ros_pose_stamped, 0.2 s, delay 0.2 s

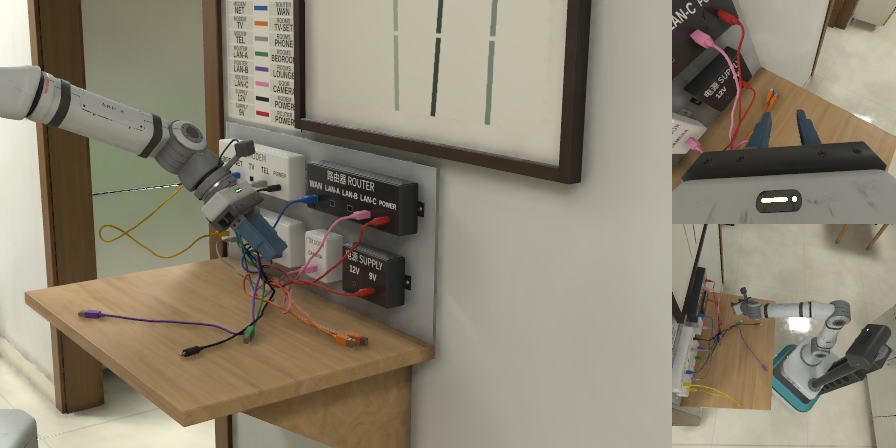R 564 209 162, 69 -18 -70, -25 -97 0, 36. Base. Camera 754 -1305 564, -6 97 -23, 100 6 0
pose: {position: {x: 0.5642, y: 0.2092, z: 0.1616}, orientation: {x: 0.915, y: -0.117, z: 0.383, w: 0.049}}
gripper: {position: 0.0357}
base: {forward: 0.0000, left: 0.0000, turn_left: 0.000}

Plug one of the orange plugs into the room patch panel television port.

pose: {position: {x: 0.6105, y: 0.1312, z: 0.1277}, orientation: {x: 0.891, y: -0.204, z: 0.396, w: 0.092}}
